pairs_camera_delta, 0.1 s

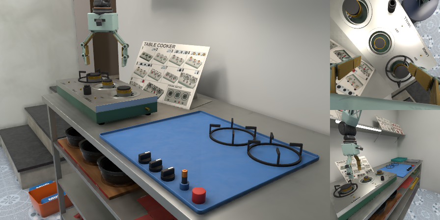R -285 -214 1510, -1 95 32, -98 -7 19, 172. Base. Camera 427, 0 -95 -30

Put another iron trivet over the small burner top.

position x=+43 y=+14 z=-38 rotation rx=-0.5 ry=+0.2 rz=-0.3 | base forward=+0 left=+0 turn_left=+0.0
